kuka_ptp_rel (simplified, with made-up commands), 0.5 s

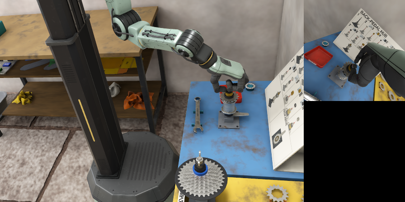R joints 41 10 91 29 -75 -49, 546 -263 964, 4 1 -100, 99 11 4, 11, tips 23 35 129, 23 78 131, 8 52 89, -13 48 80. Torso joints 839. Base. Camera 490 -1179 1679, -20 76 -62, 98 14 -14

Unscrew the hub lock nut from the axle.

PTP_REL {A1 -8.00, A2 -6.10, A3 7.43, A4 -24.41, A5 10.02, A6 41.08}
GRIP(10.8)
